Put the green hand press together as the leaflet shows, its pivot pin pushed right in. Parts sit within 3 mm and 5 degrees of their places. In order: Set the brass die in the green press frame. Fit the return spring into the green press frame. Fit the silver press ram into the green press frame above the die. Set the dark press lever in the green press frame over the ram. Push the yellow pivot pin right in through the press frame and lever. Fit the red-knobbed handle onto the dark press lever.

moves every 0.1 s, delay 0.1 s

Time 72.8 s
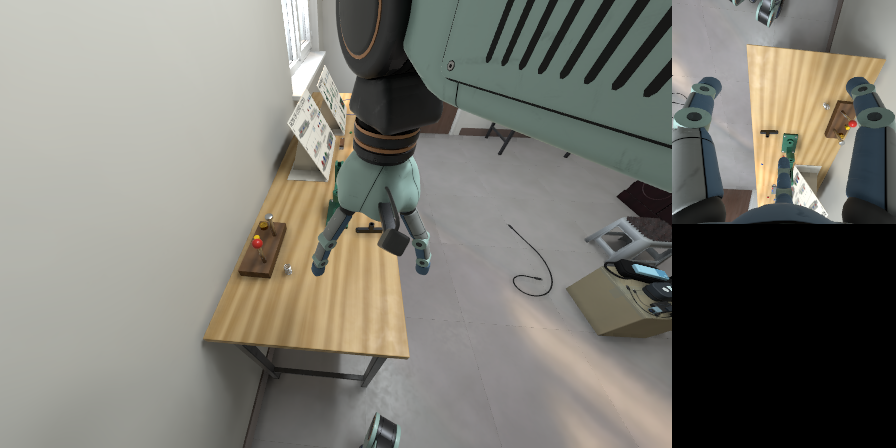C548 R513569298501600499412501548142t500418647i571541647m429541647e551512221 E529547

hold
E491499
E469498
E437495
E405493
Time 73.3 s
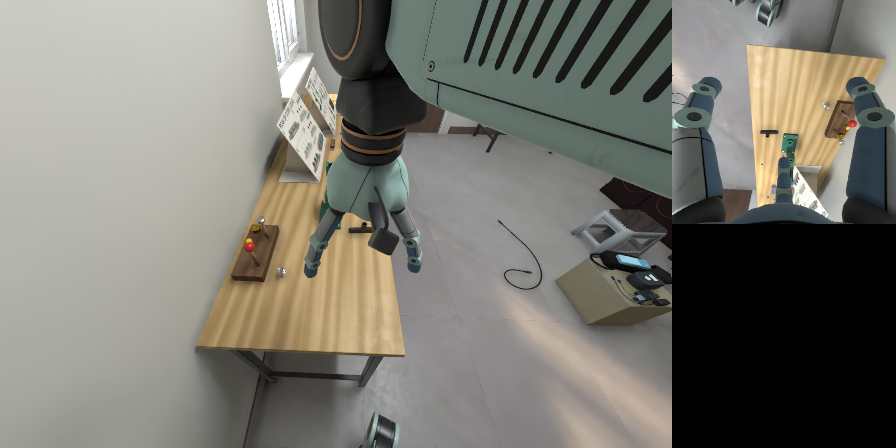C548 R505569299501600500407501538142t500418647i571541647m429541647e552513226 E523547

E377491
E361489
E358489
E365490
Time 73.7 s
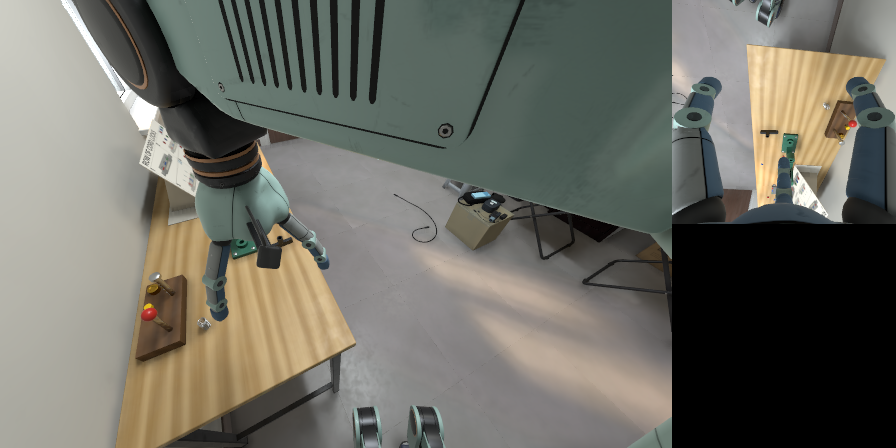C546 R471570291501600500401501490142t500418647i571541647m429541647e546514249 E495545

E385491
E416493
E452496
hold
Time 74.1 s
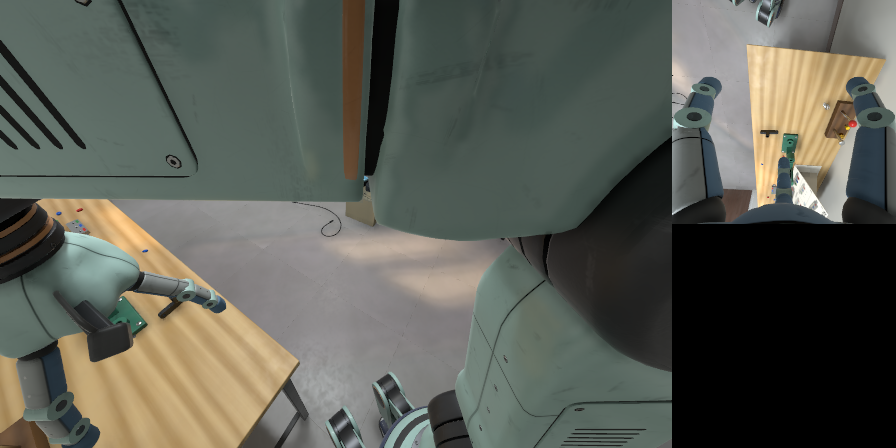C543 R445571269501600500417501445142t500418647i571541647m429541647e531514267 E467543

hold
hold
hold
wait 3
B502499503
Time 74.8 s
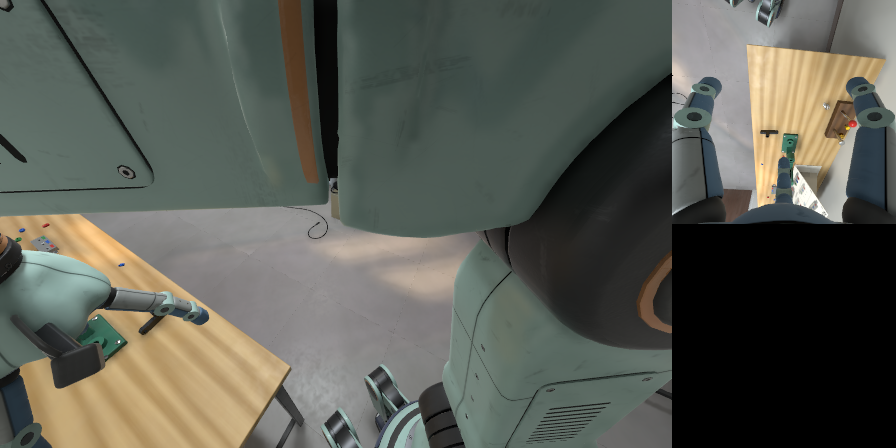C543 R443571267501600500419501441142t500418647i571541647m429541647e529515268 E465542

B505496509
B508493515
B511491522
B514489527
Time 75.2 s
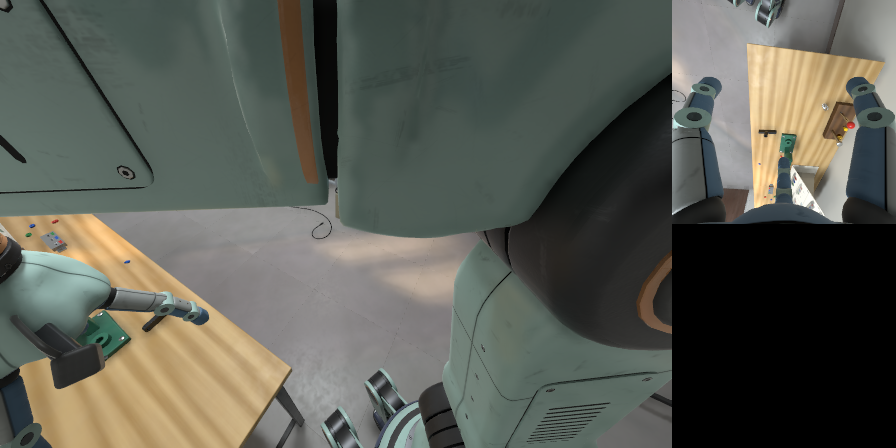C543 R443571267501600500419501441142t500418647i571541647m429541647e529515267 E465542

B517487533
B521484539
B523482543
B526480548
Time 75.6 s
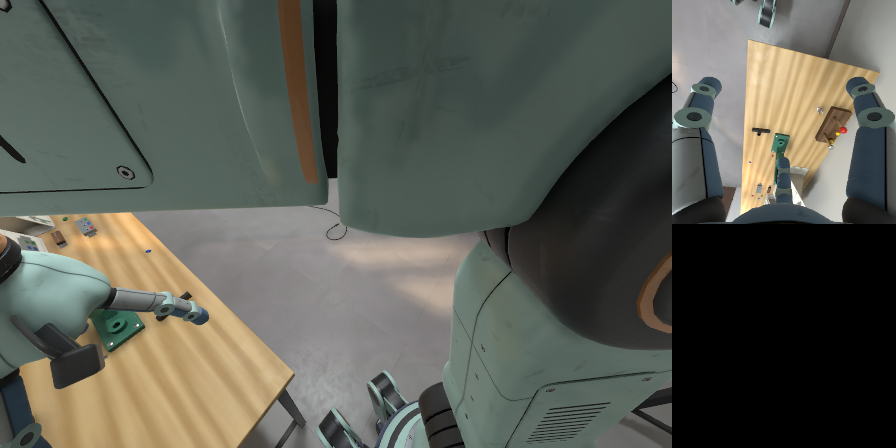C543 R443571267501600500419501441142t500418647i571541647m429541647e529515267 E465542

B529479553
B532477558
B533475562
B535474566
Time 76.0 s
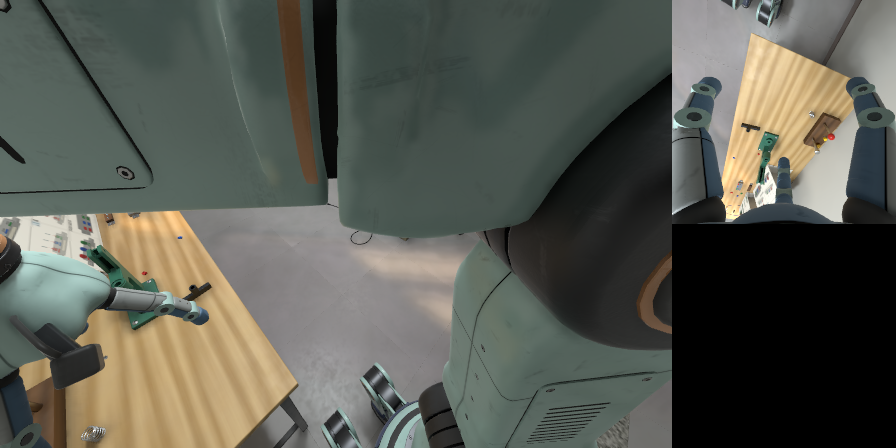C543 R443571266501600500419501441142t500418647i571541647m429541647e529515266 E465542

B538473570
B540471573
B542470576
B543470579
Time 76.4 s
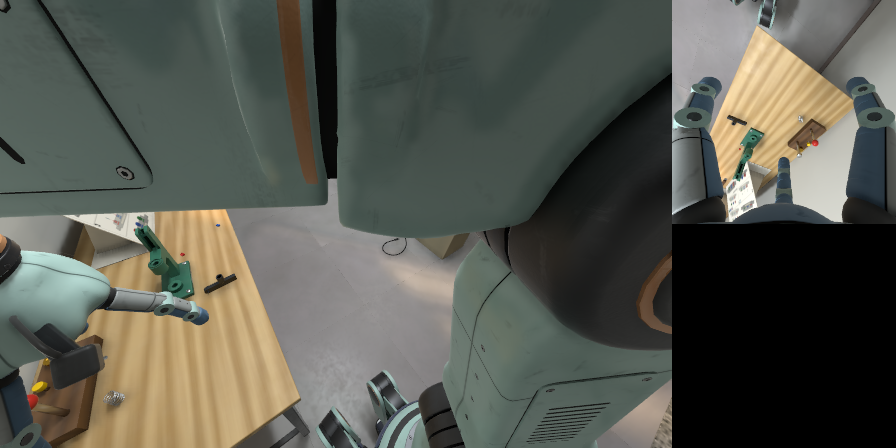C543 R443571266501600500419501441142t500418647i571541647m429541647e529515265 E465542

B545469581
B545468582
B545468582
B546468585
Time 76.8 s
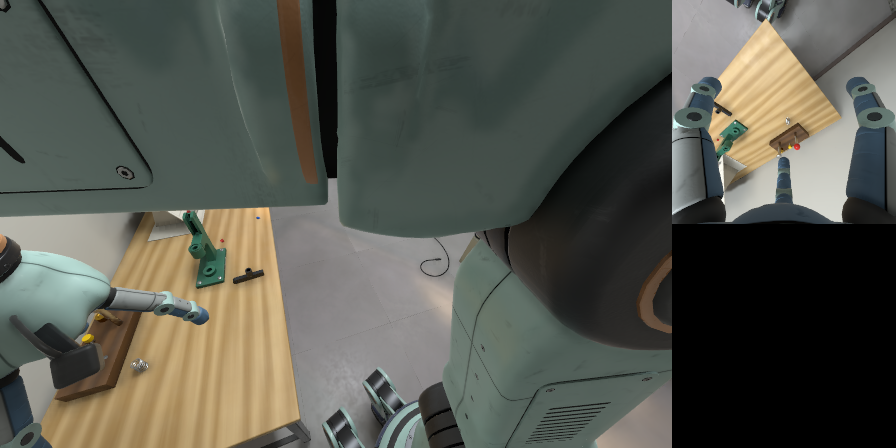C543 R443571267501600500419501441142t500418647i571541647m429541647e529515265 E465542

B546468584
B546467584
B546468583
B546468583
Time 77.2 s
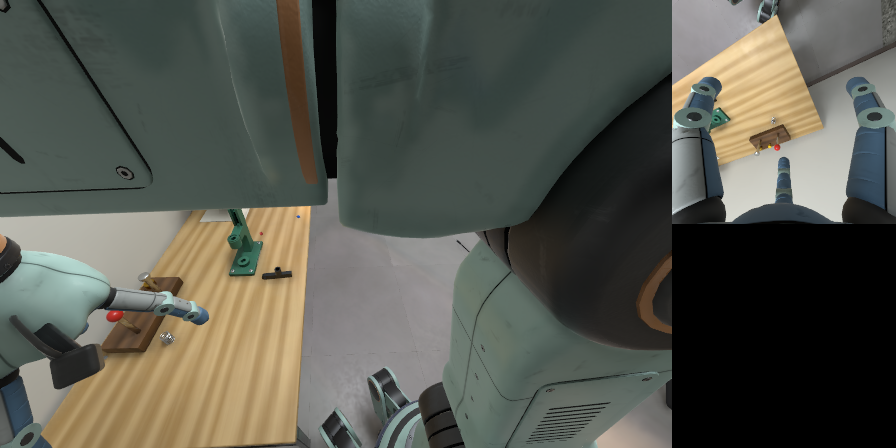C543 R443571267501600501419501441142t500418647i571541647m429541647e529515265 E465542

B544469581
B542470578
B542470577
B541471575
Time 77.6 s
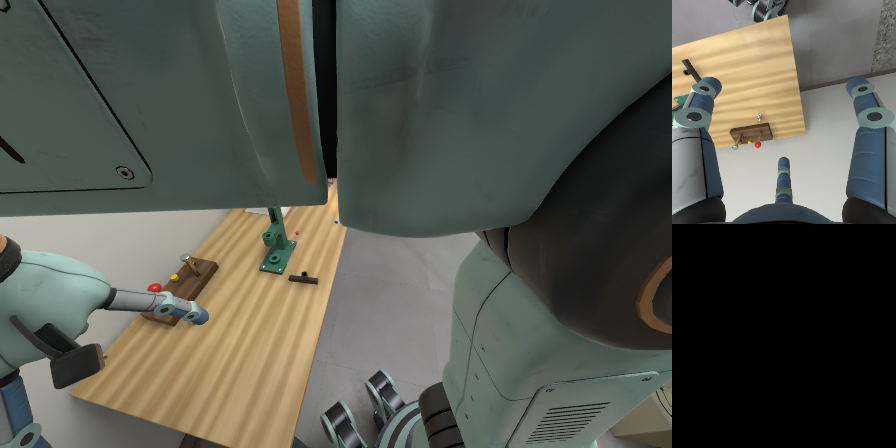C543 R443571267501600501419501441142t500418647i571541647m429541647e529515266 E465542

B539472571
B536473567
B534475563
B532477560
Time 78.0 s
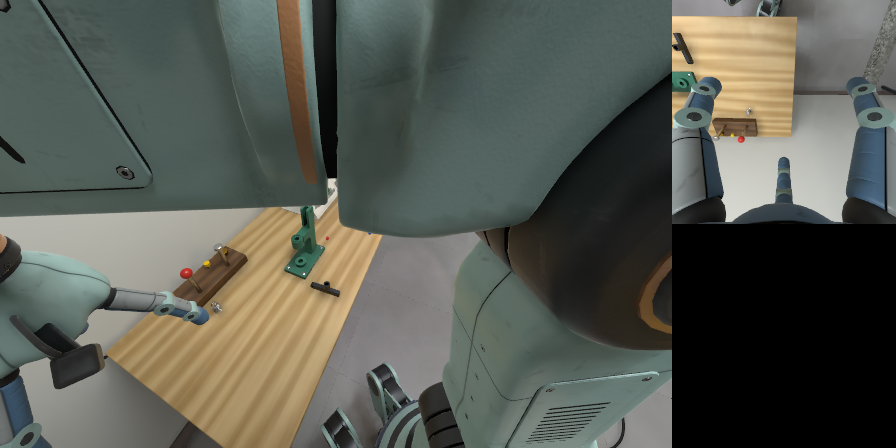C543 R443571266501600500419501441142t500418647i571541647m429541647e529515266 E465542

B530478555
B527479551
B525481547
B522484540
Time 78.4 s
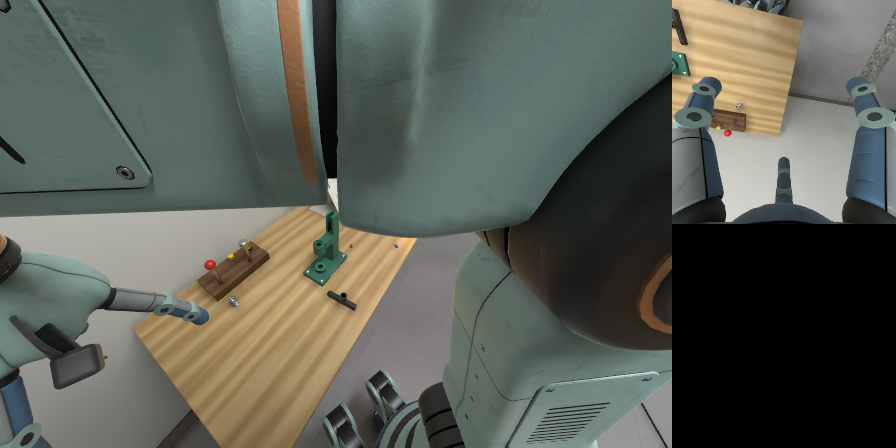C543 R443571266501600500419501441142t500418647i571541647m429541647e529515266 E465542

B519486535
B515488529
B512490524
B510492519
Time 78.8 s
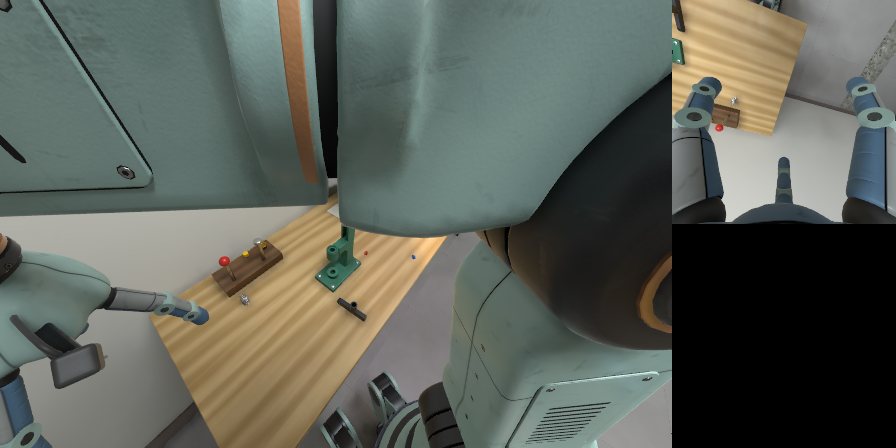C543 R443571266501600500419501441142t500418647i571541647m429541647e529515267 E465542

B507495513
B503497507
hold
hold
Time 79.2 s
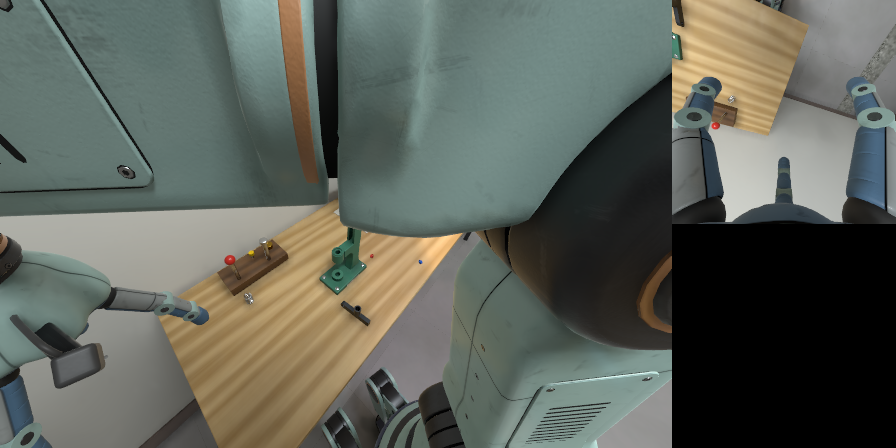C543 R443571266501600500419501441142t500418647i571541647m429541647e529515268 E465542

hold
hold
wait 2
Rt500500499i497498500m503498500
Rt500516505i485491505m515491505
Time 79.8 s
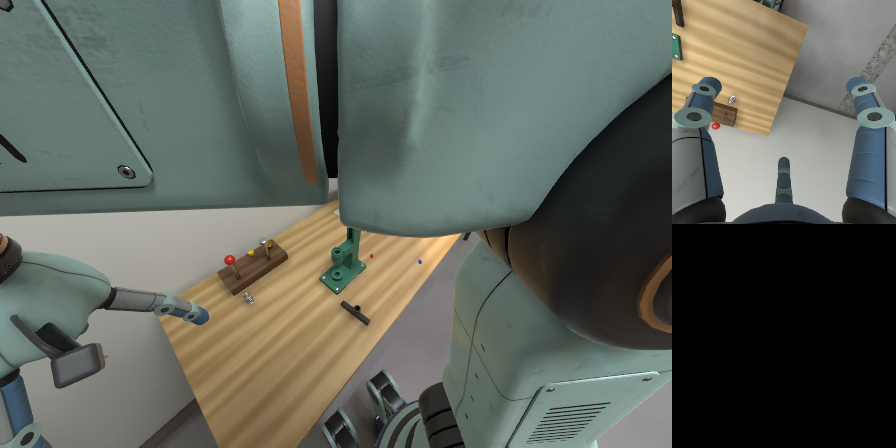C543 R443571267501600500419501441142t500418647i571541647m429541647e529515268 E465542

Rt500522507i485491505m515491505
Rt500522506i485491504m515491504
Rt500525503i486492502m514492502
Rt500526501i489494501m511494501
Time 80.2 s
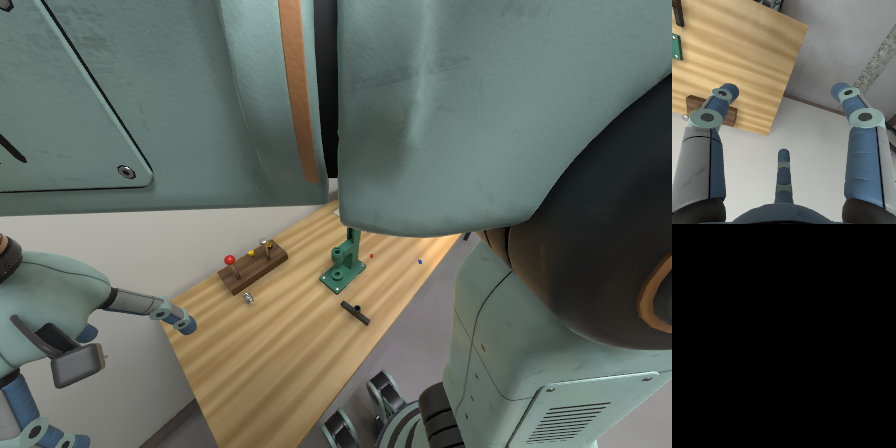C543 R443571267501600500419501441112t500438653i556532651m444532651e529515268 E465542

Rt500526498i491495500m509495500
Rt500527495i493496500m507496500
Rt500528492i494497499m506497499
Rt500526489i495497499m505497499
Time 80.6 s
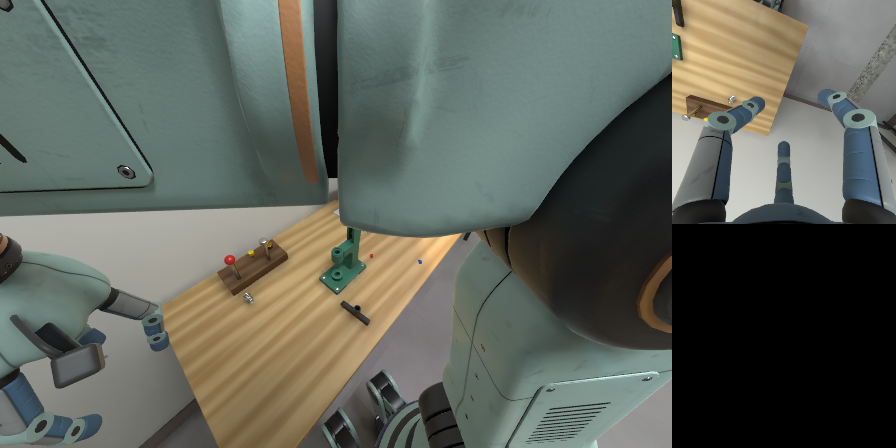C543 R443571267501600500419501441072t500470652i544525652m456525652e529515268 E465542

Rt500525487i496498499m504498499
Rt500523484i496498498m504498498
R500501502t500519486i496498498m504498498
R501505510t500516487i496498498m504498498
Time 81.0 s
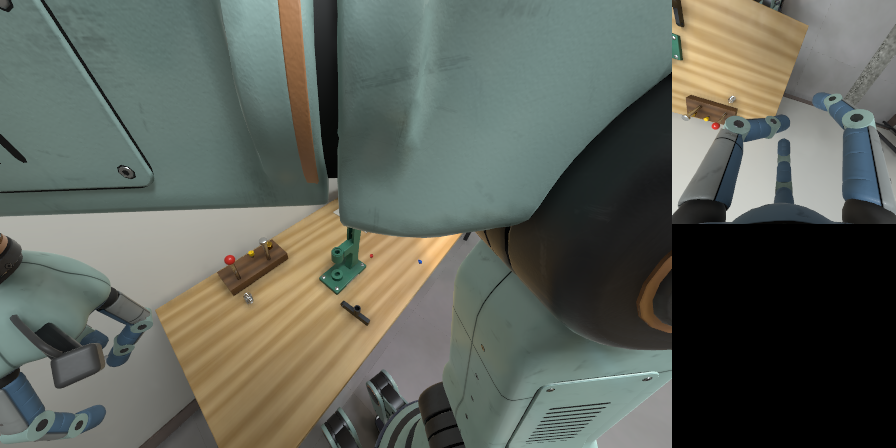C543 R443571267501600500419501441046t500506634i538522650m462522650e529515268 E465542

R502510519t500511491i495497498m505497498
R503517532t500507491i495497498m505497498
R504522542499500502500t500502496i496498498m504498498
R506525548497500504500t500500498
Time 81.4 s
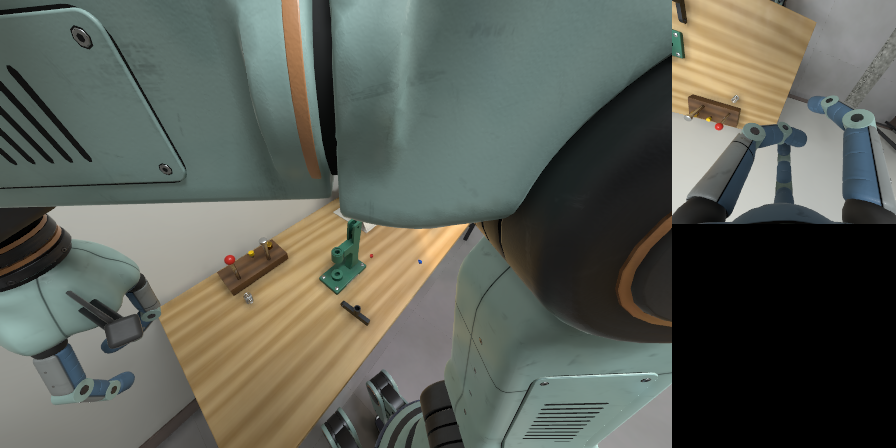C543 R443575275501600500419501441048t500520623i533519648m467519648e529515269 E465542

R507525550496500507500t500499498
R508525549495500509500t500500498
R509525549494500509500t500500497
R510525550495500509500t500501497
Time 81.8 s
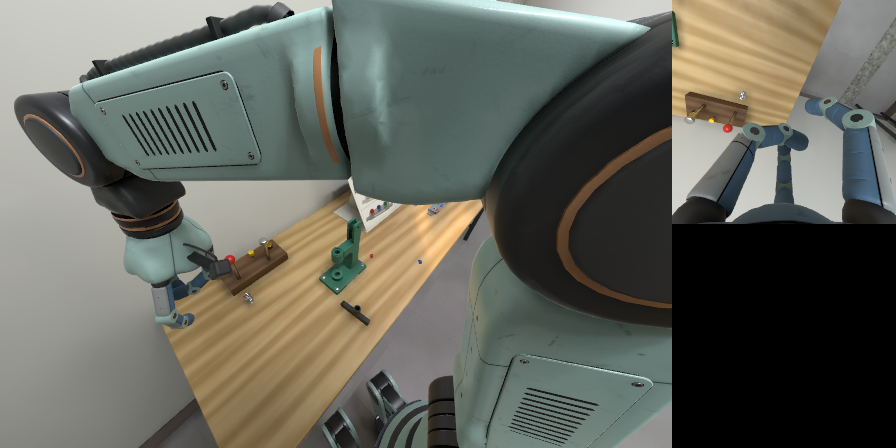C543 R446588299490599491420486441045t500520619i531518647m469518647e531515271 E465542

R509524549495500509500t500501497
R508524550495500509500t500501496
R508525551495500509500t500501497
R507525550494500509500
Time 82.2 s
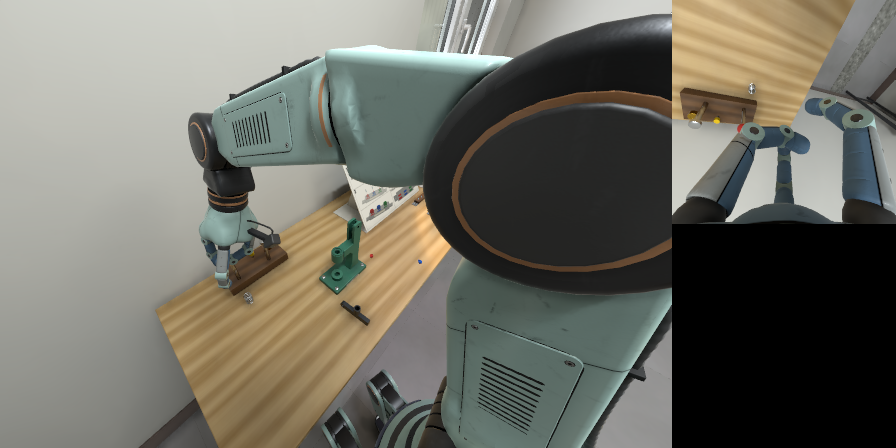C543 R449597318478596483423472443045t500521616i531518647m469518647e528516275 E465542

R507526550494500509500
R507525550495500508500t500500501
R507525549495500508500
R507525548495500509500t500500502
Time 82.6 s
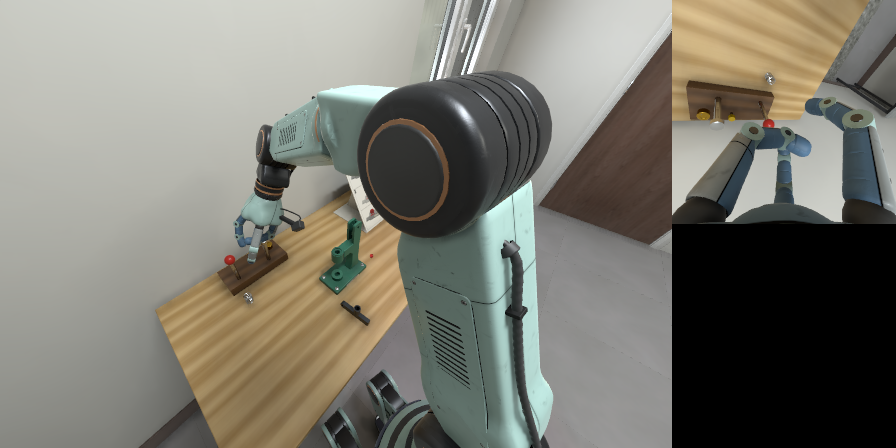C543 R451608340465590473428456447046t500522614i531518647m469518647e521523290 E465542

R507527549494501510500t500500502
R506529549494501510500t500500502
R504530546494500509500t500500502
R499534543494500509500t500500503
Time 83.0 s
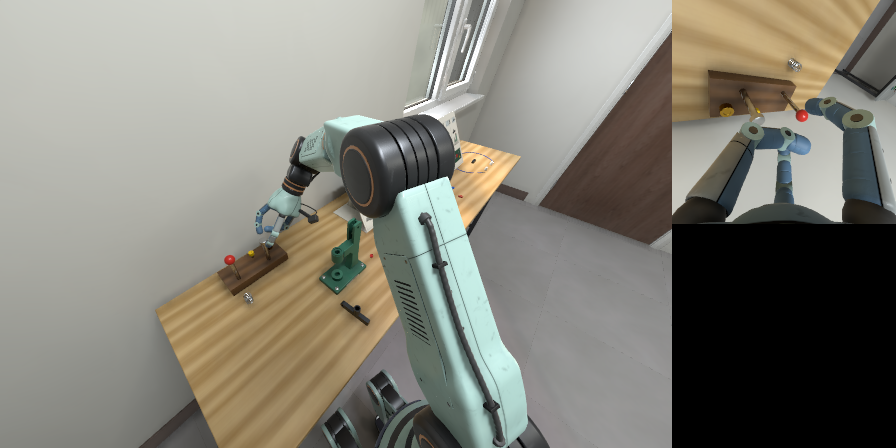C543 R454620362453581465435441452046t500522616i531518647m469518647e517537310 E465542

R495538541494501509500t500499503
R491539537495501509500
R489539534495500508500t500500499
R489531524t500500498
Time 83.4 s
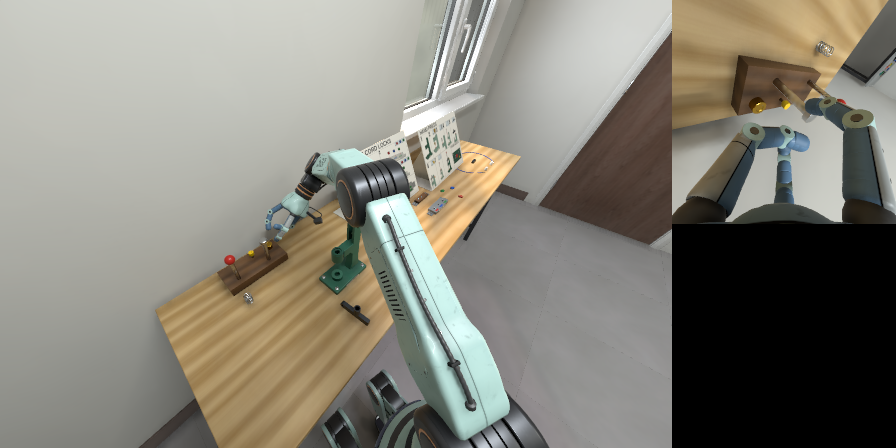C543 R452636380443570457443429458046t500521620i531518647m469518647e515562330 E465542

R491523514
R494512506t500500498
R497505503500501501500t500500497
hold
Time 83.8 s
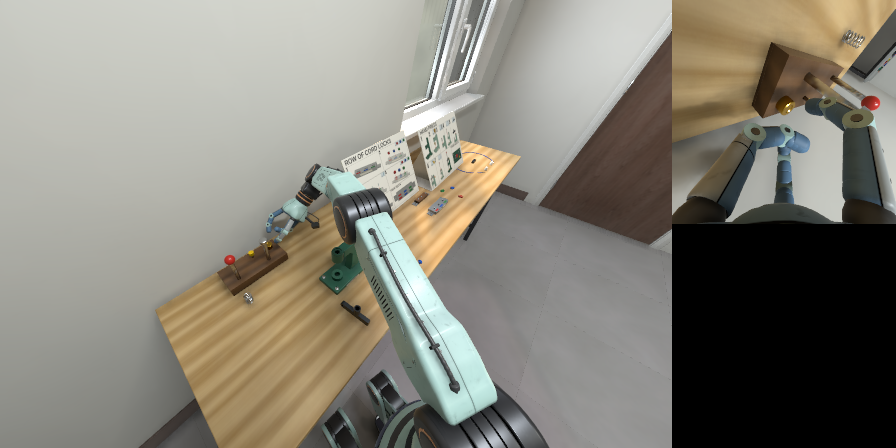C543 R448646387441567455446426460046t500521617i531518647m469518647e513579337 E465542

Rt500500497
R500500500t500500497
hold
hold
hold
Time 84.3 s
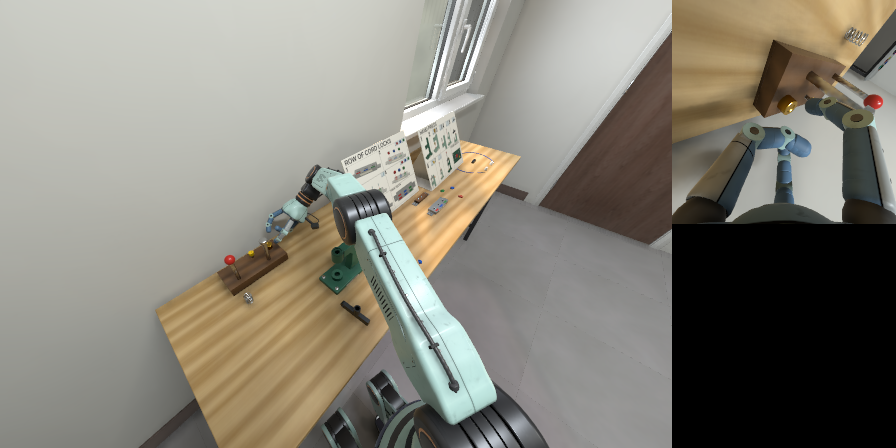C543 R448646387440567456446425460046t500521612i531518647m469518647e513580337 E465542

R495506496t500500501
R490512493
R488515491t500500502
R489514492
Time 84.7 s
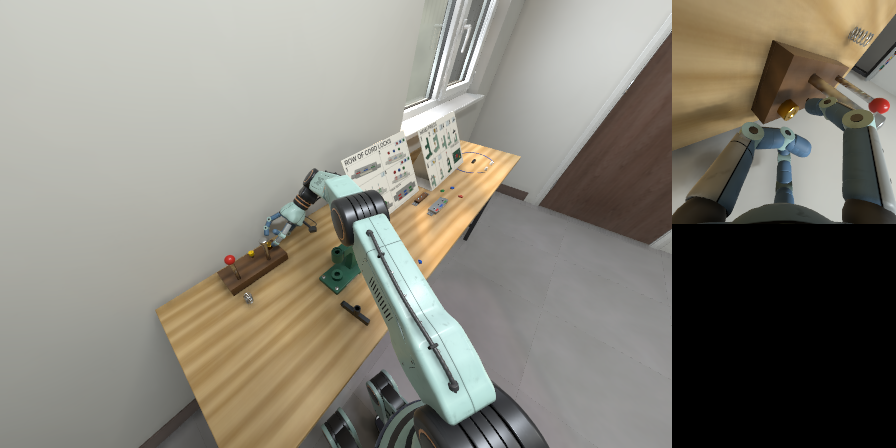C543 R445650385440567456446425460046t500521613i531518647m469518647e512580336 E465542

R492509494t500500502
R496504497t500500502
Rt500500502
Rt500500503
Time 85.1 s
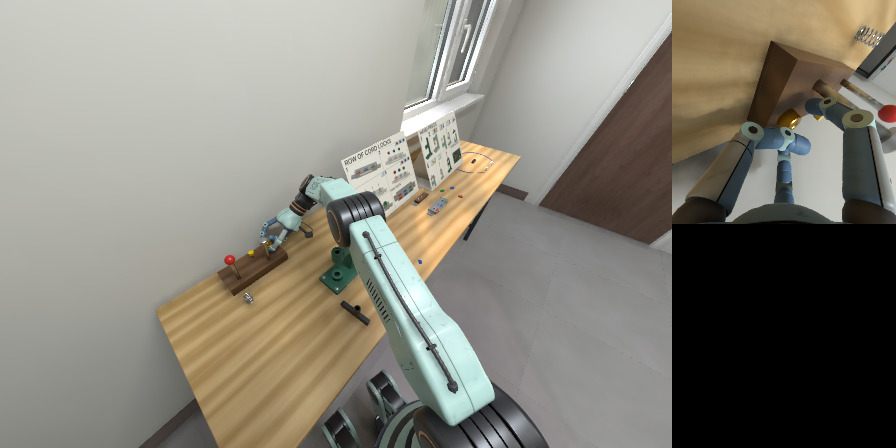C543 R442653383440567456446425460046t500521616i531518647m469518647e510580336 E465542

Rt500500503
Rt500500503
Ri491495500m509495500
Rt500500499i494496502m506496502
Rt500500498i494496502m506496502
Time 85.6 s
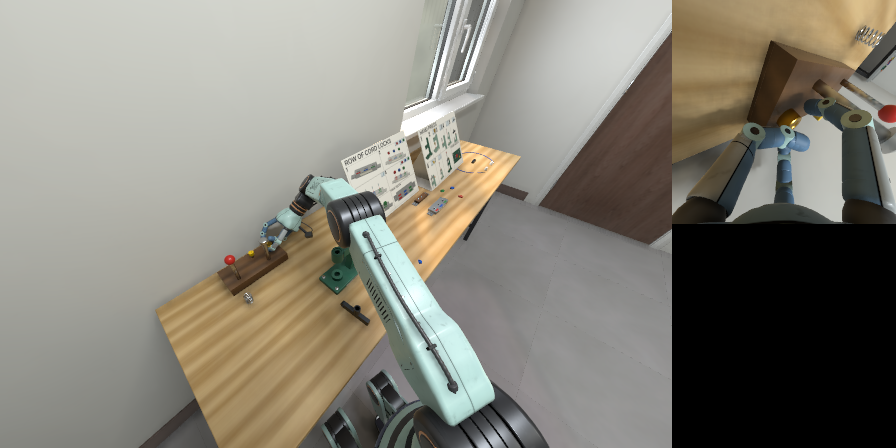C543 R442653383440567456446425460038t500522619i526515647m474515647e510580336 E465542

Ri494496501m506496501
Ri494496501m506496501
Rt500500501i494496501m506496501
Rt500500502i493496500m507496500
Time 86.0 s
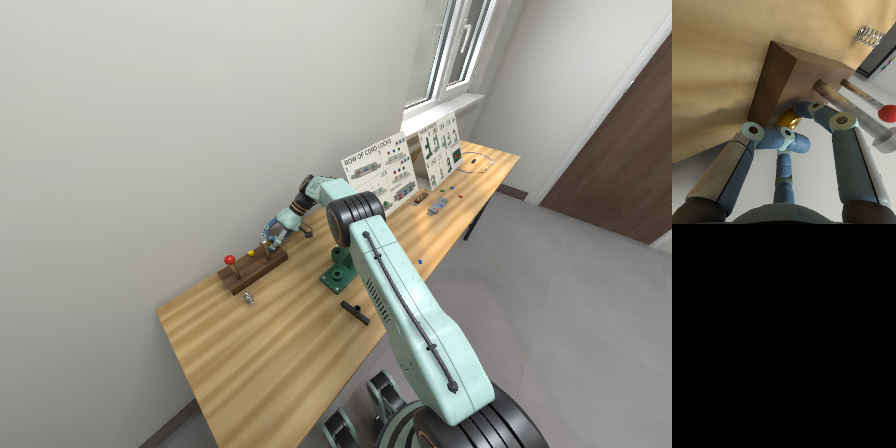C543 R442653383440567456446425460031t500522618i521512649m479512649e510580336 E465542

Ri492496500m507496500
Ri491496499m509497499
R500501500i490496498m510497498
hold
Ri490497497
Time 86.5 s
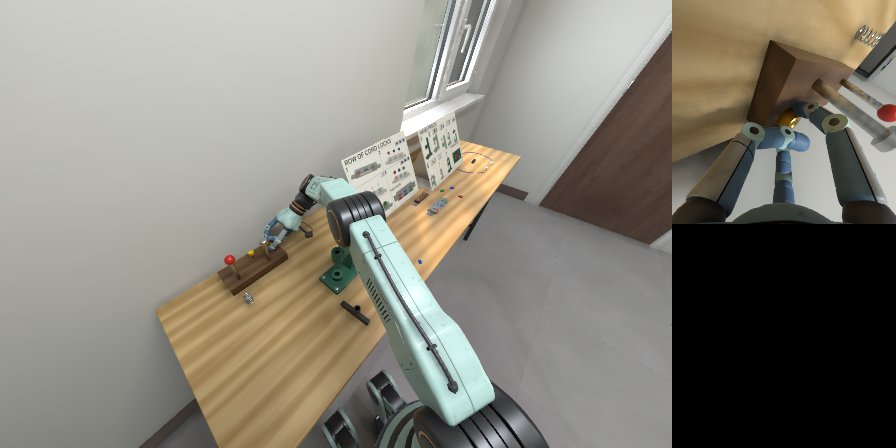C543 R442653383440567456447425460028t500522620i519510651m480510651e510580336 E465542

hold
R500501500
R500497500
R500492500
R500486500
R500484499
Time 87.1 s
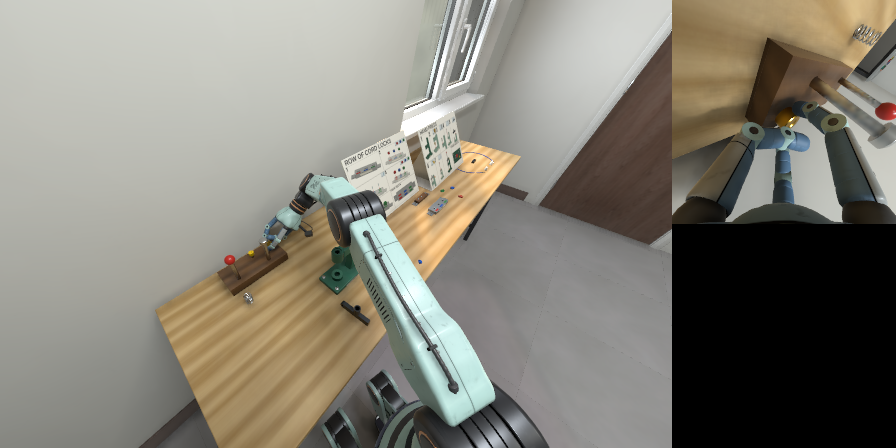C543 R442651383440567456446425460027t500521620i519509651m480509651e510579335 E465542

R500489500
R500496500
hold
hold
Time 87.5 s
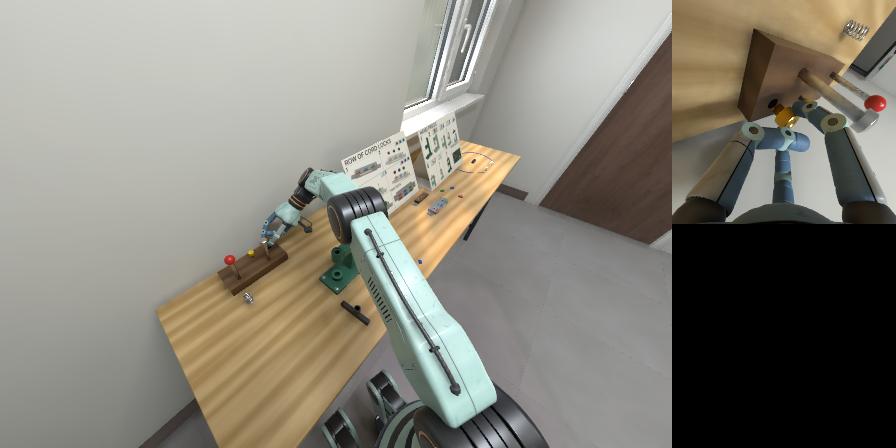C543 R442647383440567456446426460027t500522620i519509651m480509651e511577335 E465542

R501498501500503499500
R502497503499507498500
R505495503497512497500
R507493504497516496500
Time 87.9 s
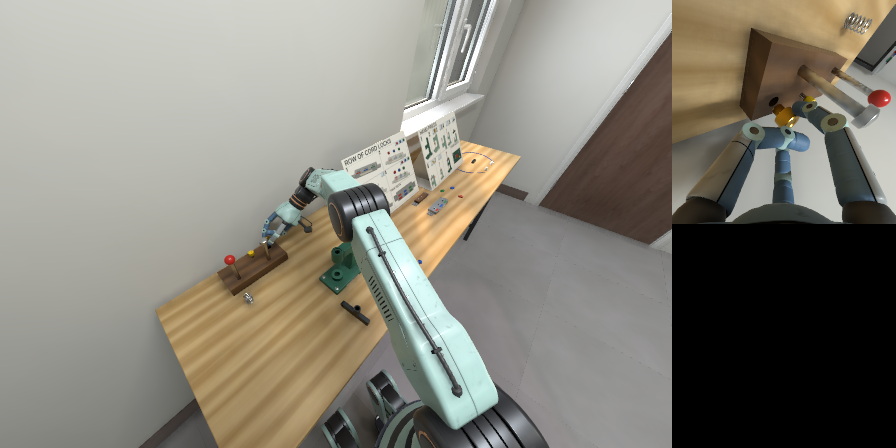C543 R442646384438568459442426465027t500521620i519508651m480509651e511574334 E465542

R508492504497517496500
R510492503497518496500
R511492502497518496500
R511493501497518496500
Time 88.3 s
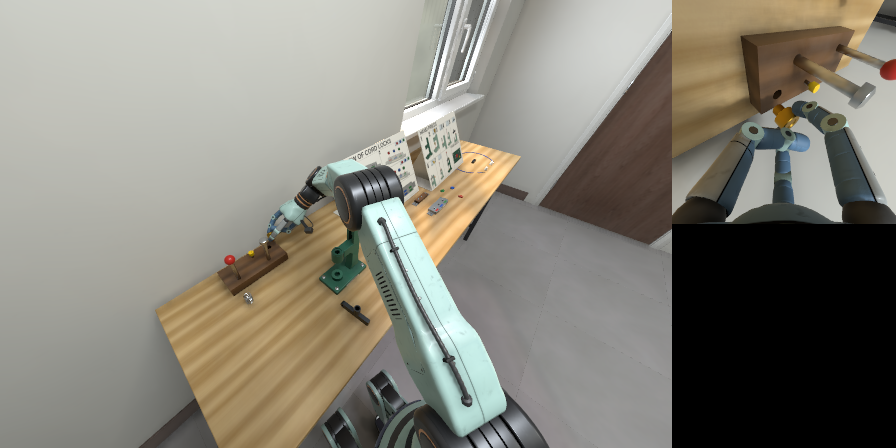C543 R446643386433570474431429486027t500522620i519508651m480509651e514562330 E465542

R510493500497518496500
R511493499497518496500
R511494498497519496500
R511494497497519496500
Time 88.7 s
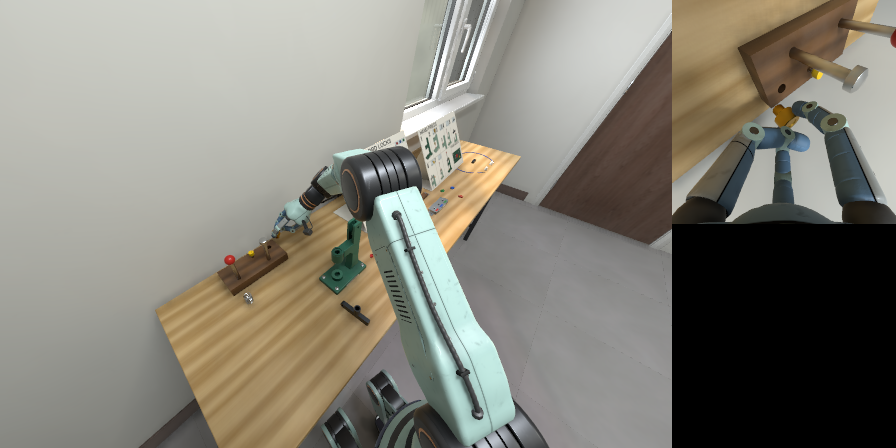C543 R451640386432573489426433510027t500522620i519508651m480509651e517551323 E465542

R510495495497518496500
R509495493498518497500
R508495492498518497500
R508496490498518497500
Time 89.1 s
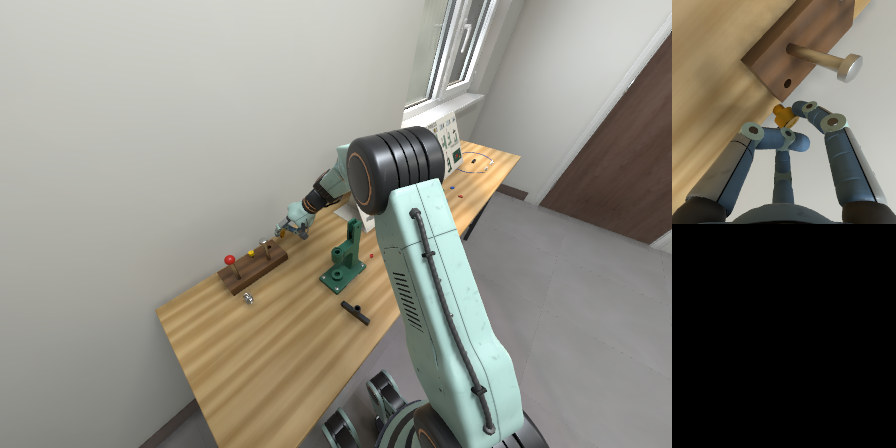C543 R455638385435576506429438533027t500522620i519508651m480509651e519541315 E465542

R508497489498519497500
R507497488498519497500
R507497487499519498500
R507498486499518498500
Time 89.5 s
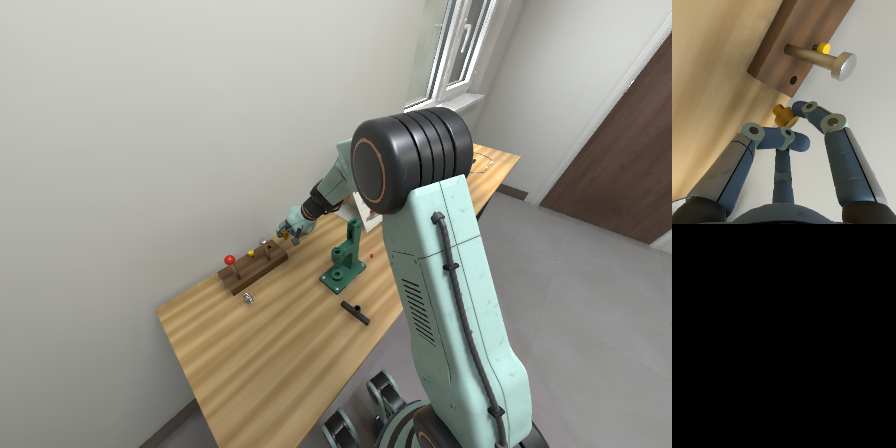C543 R459637380443579521440442554027t500522620i519508651m480509651e520533306 E465542

R507498484499519498500
R507498482499519498500
R507499481500519499500
R507500480501519499500
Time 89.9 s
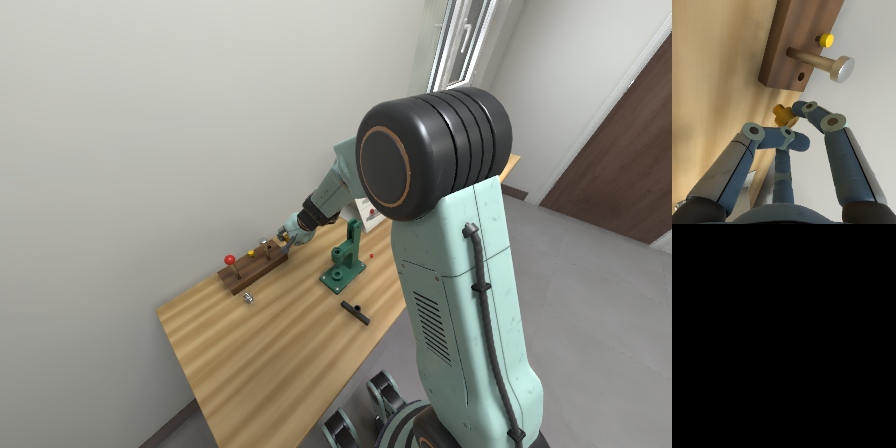C543 R462636374453581536456443570027t500521620i519508651m480509651e521526296 E465542

R507500479501519499500
R508501477501518499500
R510503475501519499500
R511504473502519499500
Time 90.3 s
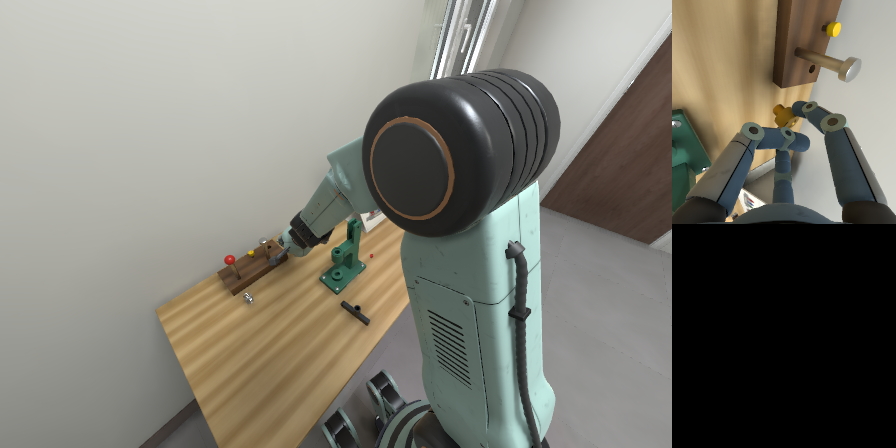C543 R466636364466580549478443579027t500522620i519508651m480509651e522522287 E465542

R514505473503518499500
R517506472503519498500
R522508473504519497500
R526510476504518496500
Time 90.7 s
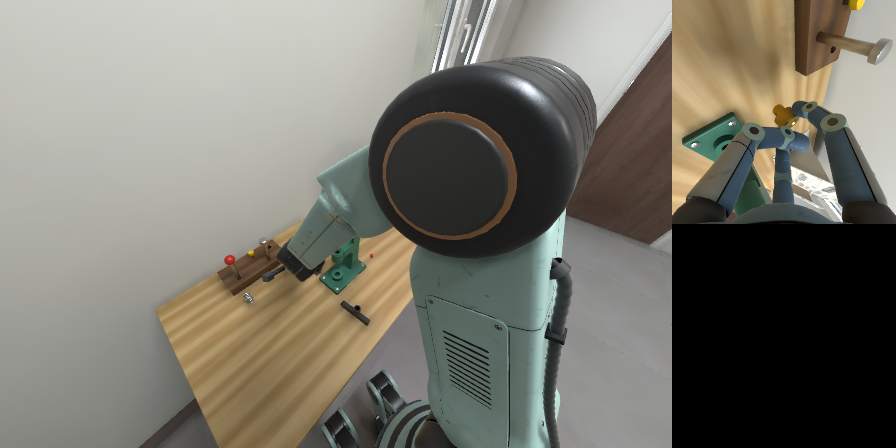C543 R474638353484578560499439579027t500522620i519508651m480509651e523519281 E465542

R530512479505517495500
R532513482506517494500
R532513488506516493500
R531512493506515493500
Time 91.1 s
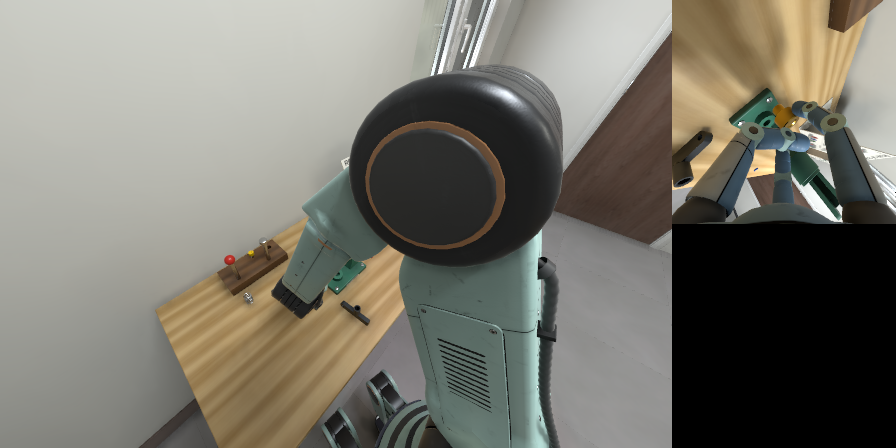C543 R488643344506573568515432572027t500522620i519508651m480509651e520520281 E465542

R523509497505512495500
R514506499503507496500
R507503500502503498500
R503501501501502499500
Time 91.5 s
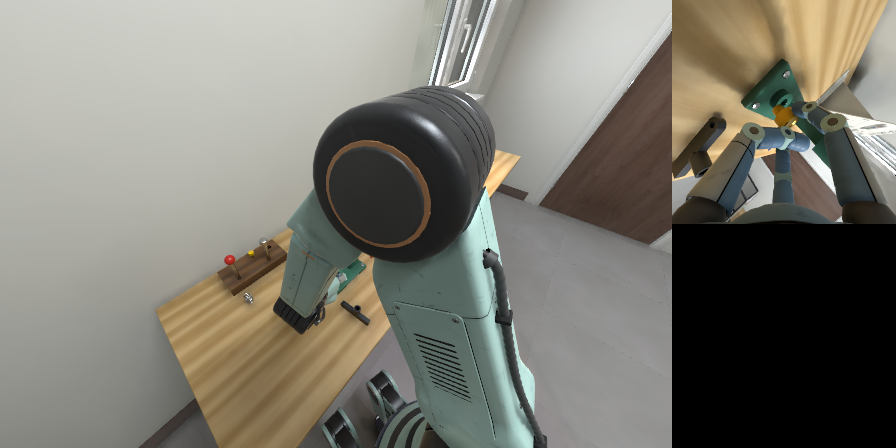C543 R498646343522567571520426564027t500522620i519508651m480509651e513524284 E465542

R501500500
hold
hold
R500500500
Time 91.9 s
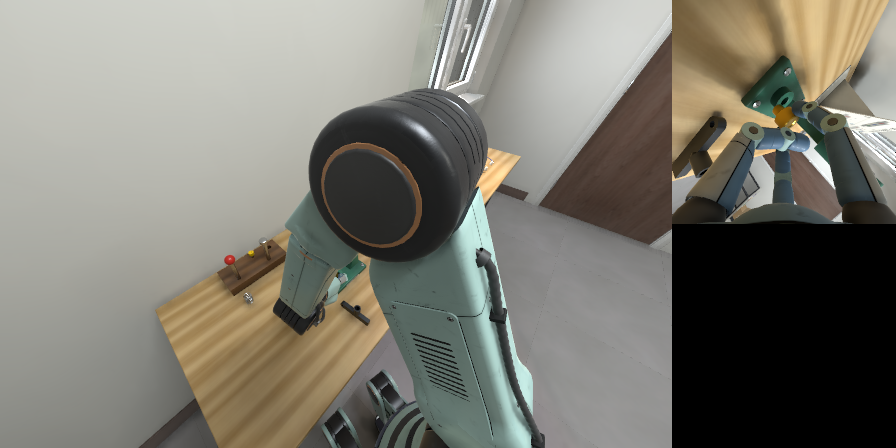C543 R498647343523567571520426564027t500522620i519508651m480509651e513524284 E465542

hold
hold
R504502510
R507503520499500500500
R506502518
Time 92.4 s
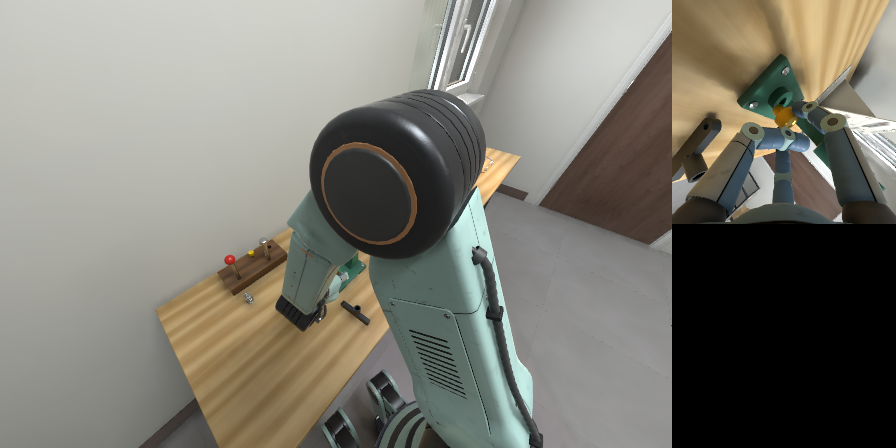C543 R499647347523567571520426564027t500522620i519508651m480509651e513524285 E465542

R503501511
R501502506
R501503504
R501505502
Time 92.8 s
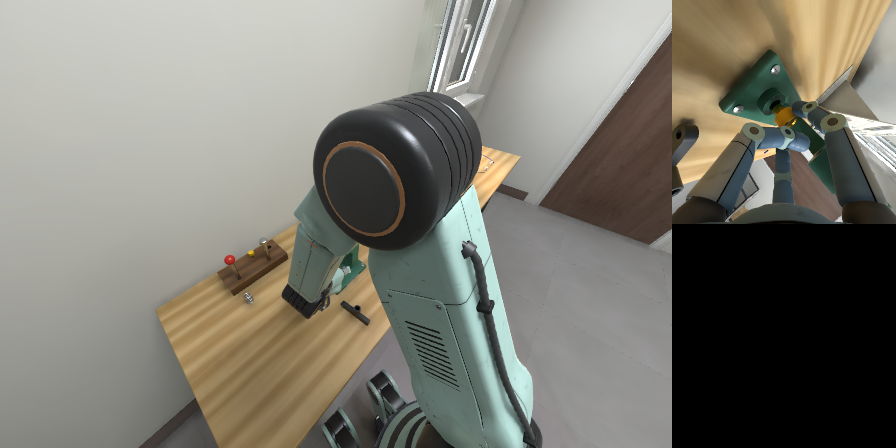C543 R500648351523568570520426565027t500522620i519508651m480509651e513525288 E465542

R500507500
R500508500
R500509500
R500507500
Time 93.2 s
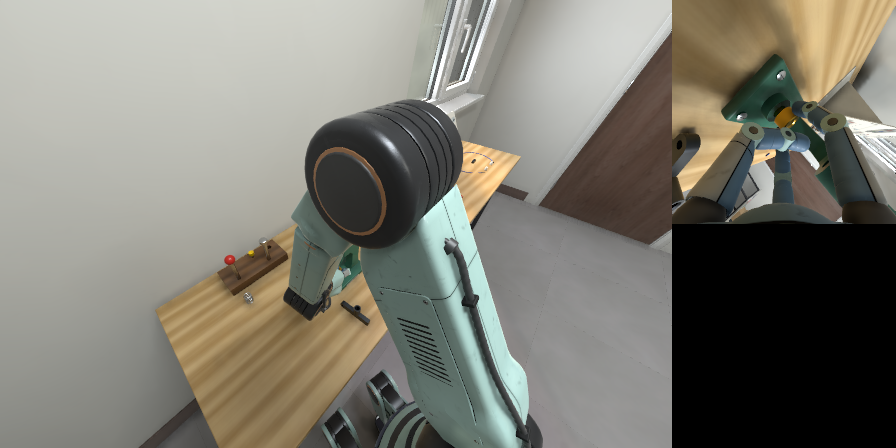C543 R500651352523568570520426565027t500522620i519508651m480509651e511527290 E465542

R500504500
hold
hold
Ri507504500m492505500
Ri506504499m494504499
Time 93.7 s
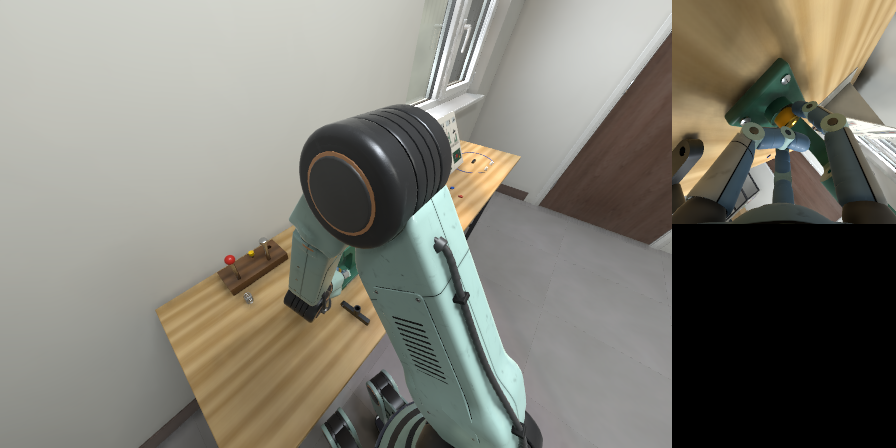C543 R500653351523567570520426564027t500522620i519508651m480509651e509528291 E465542

Ri506504499m494504499
R500501500i506504499m494504499
Ri505505498m495505498
Ri505505498m495505498
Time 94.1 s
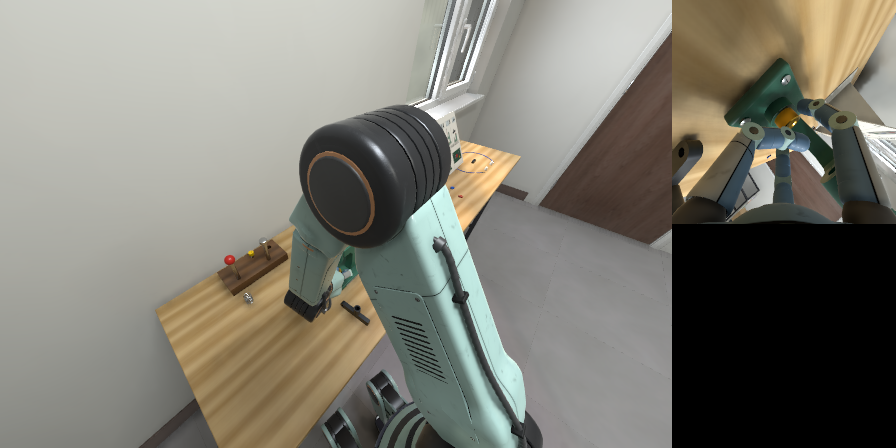C543 R500653352523568570520426564037t500521620i525512650m474513650e509529291 E465542

Ri505504498
Ri503502498m498502498
hold
hold
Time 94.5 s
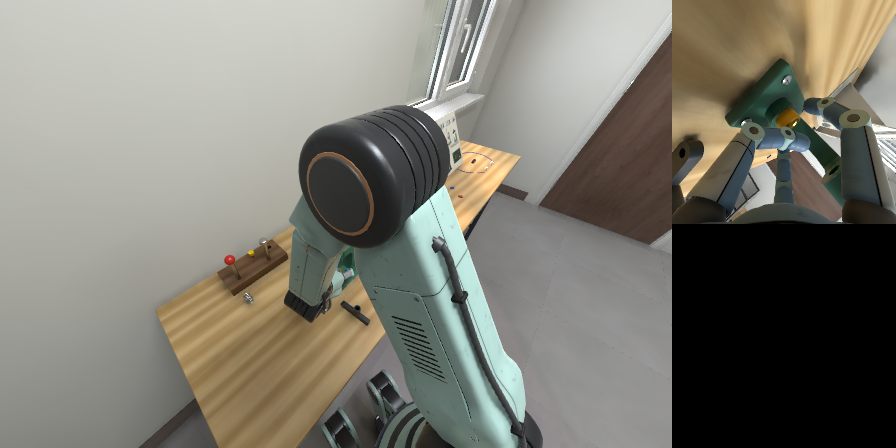C543 R500653351523568570520426565045t500522620i530517648m469517648e509529291 E465542

Rt500500497i500501500
hold
R499499499t500500497
R497495491
R494491482
